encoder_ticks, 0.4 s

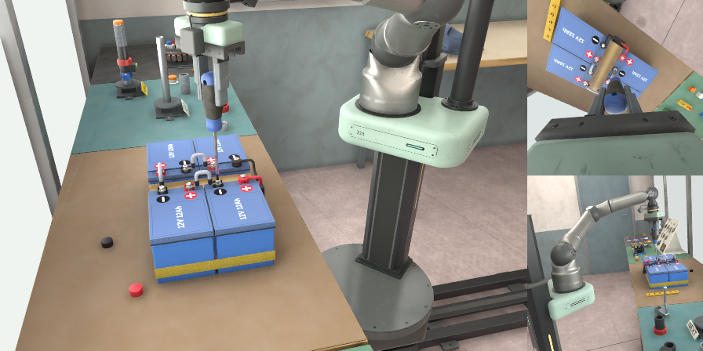R joints -33 66 -98 83 -113 -100 132, 587 -103 1047, 0 0 -100, 9 100 0, 31. Torso joints 485. Camera 1133 392 1312, -70 -51 -50, -58 81 -1
1669,2800,936,2992,760,913,3551,31,485

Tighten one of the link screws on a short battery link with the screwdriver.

1665,2755,979,2989,713,948,3220,1,485
